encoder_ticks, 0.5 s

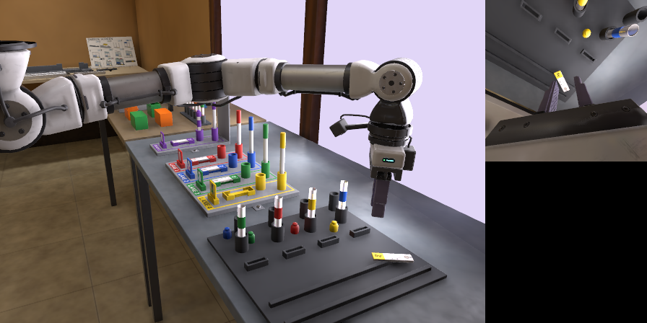R joints 2 93 88 71 87 94 -18, 730 -382 910, -2 1 -100, 83 56 -1, 31. Torso joints 608. Base. Camera 147 -703 1239, 60 72 -36, 77 -64 -1
2073,3110,3046,2856,3033,3117,1845,31,608,0,0,2048

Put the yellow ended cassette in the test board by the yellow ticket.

2147,3068,3082,2771,3067,3064,1735,31,608,0,0,2048
